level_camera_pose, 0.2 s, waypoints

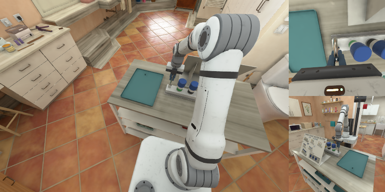R 203 566 564, 0 100 -1, 95 0 -32, 10. Camera 1551, 0 81 58, 100 0 0
R551641391500600499595500468010

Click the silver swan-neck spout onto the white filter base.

R550642391500600499594499467000
